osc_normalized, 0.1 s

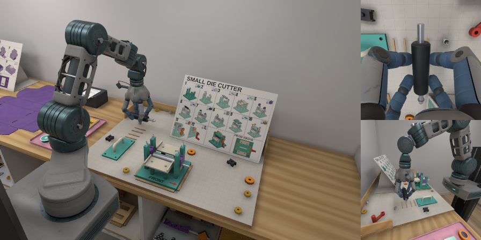R 579 102 106, 0 0 -100, 73 -68 0, 41, tips 0 -30 156, 30 0 156, 0 30 156, -30 0 156. Base. Camera -269 -471 711, 78 33 -52, 42 -91 5

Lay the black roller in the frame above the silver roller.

[-0.043, -0.044, 0.154, 0.000, 0.000, 0.000, 0.68, 0.000, 0.000, 0.000, 0.000, 0.000, 0.000, 0.000, 0.000, 0.000, 0.000, 0.000, 0.000, 0.000, 0.000, 0.000]
